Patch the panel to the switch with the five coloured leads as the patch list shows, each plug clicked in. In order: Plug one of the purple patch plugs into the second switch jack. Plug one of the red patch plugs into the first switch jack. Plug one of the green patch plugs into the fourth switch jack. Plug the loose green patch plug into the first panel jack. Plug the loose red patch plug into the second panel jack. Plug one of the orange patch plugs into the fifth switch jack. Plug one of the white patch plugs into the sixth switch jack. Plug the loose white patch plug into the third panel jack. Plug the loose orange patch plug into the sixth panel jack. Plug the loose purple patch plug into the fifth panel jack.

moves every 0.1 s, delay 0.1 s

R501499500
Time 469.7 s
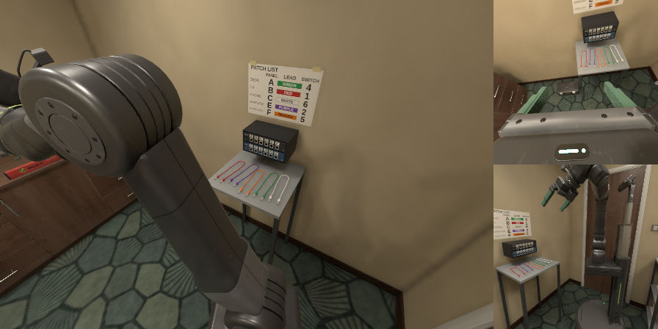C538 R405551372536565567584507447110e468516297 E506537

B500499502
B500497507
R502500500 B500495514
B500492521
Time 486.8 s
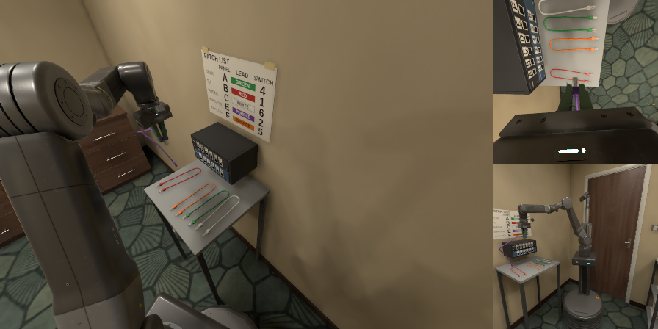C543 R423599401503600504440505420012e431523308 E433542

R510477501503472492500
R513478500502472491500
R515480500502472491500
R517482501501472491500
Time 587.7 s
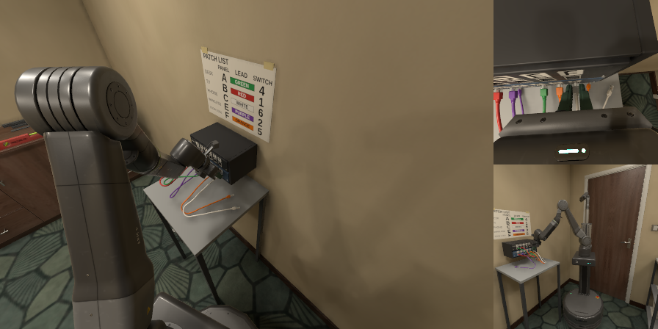C543 R472644395536586535570500429012e444526314 E433542

hold
R499499499
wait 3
R499499499500500500510
R499499499500500500509
hold
hold
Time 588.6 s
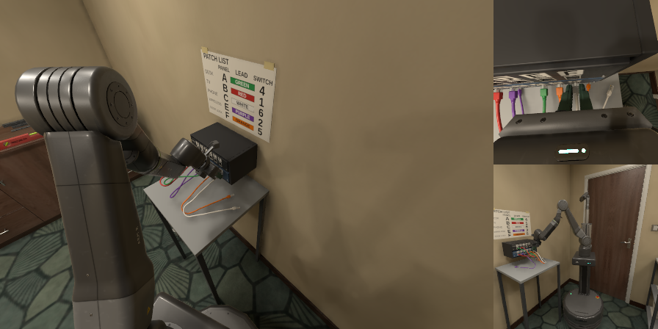C543 R473645395536586535570500429018e444526314 E433542

hold
R498497497
R496493495500500500503
R494487493
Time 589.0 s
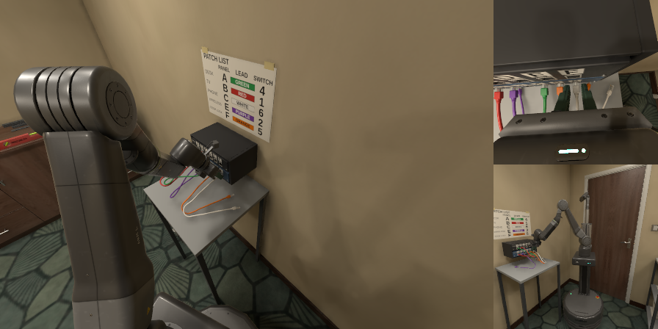C543 R472644395536586535570500429021e444526314 E433542

R493483490501501500500
R492483485501504499500
R492486480502507497500
R495494475504511496500
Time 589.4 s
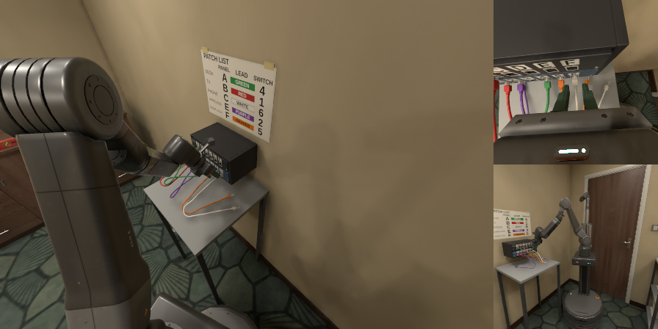C543 R469638391537586535568500427024e442521308 E433542

R503503471505514496500
R513512473507515496500
R522518475508514496500
R526523478509513498500
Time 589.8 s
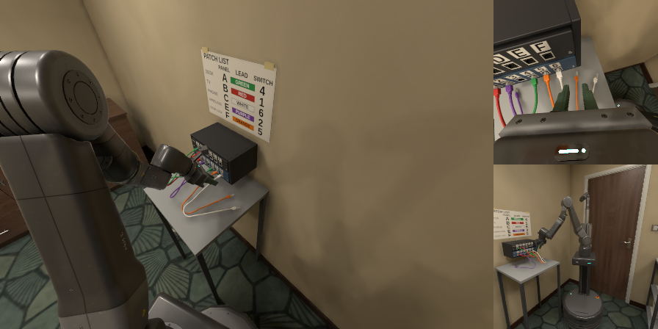C543 R470639380549580533553502415024e441520305 E433542

R526526481509512500500
R522529484509511502500
R515531486510509504500
R507531489509508505500
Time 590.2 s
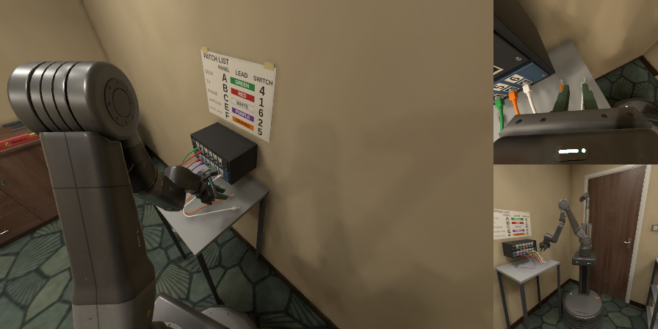C543 R481650372556575534537513408024e448524312 E433542

R501528492507506506500
R498520496505504505500
R498513498503503503500
R498506499
